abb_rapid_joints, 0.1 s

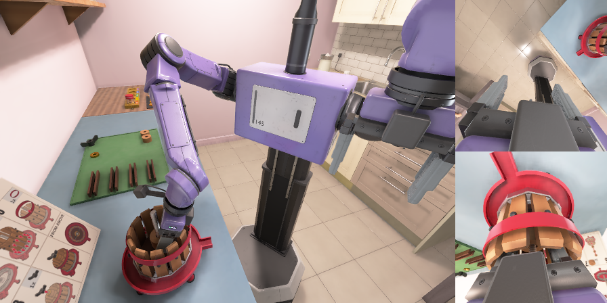R joints 120 7 41 94 -59 -70 -39, 539 -104 973, 24 -28 -93, 74 67 -1, 57. L joints 152 61 60 114 -8 -130 96, 389 259 1267, 0 0 -100, 0 -100 0, 94. Torso joints 829. Base. Camera 710 216 1468, -68 -48 -56, -58 81 2
T_ROB_R: MoveAbsJ [119.8,7.1,41.0,93.9,-58.8,-69.7,-39.1], vmax, fine, tool0;
T_ROB_R: g_MoveTo 57.2;
T_ROB_L: MoveAbsJ [152.1,60.9,60.1,113.5,-7.6,-129.6,95.9], vmax, fine, tool0;
T_ROB_L: g_MoveTo 94.0;
Set_torso [829.4];
Set_base [0.0,0.0,0.0];

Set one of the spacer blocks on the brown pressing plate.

T_ROB_R: MoveAbsJ [122.6,9.1,42.8,94.7,-54.7,-71.9,-41.6], vmax, fine, tool0;
T_ROB_L: MoveAbsJ [152.2,60.9,60.1,113.6,-7.5,-129.6,96.0], vmax, fine, tool0;
Set_base [0.2,0.0,0.0];
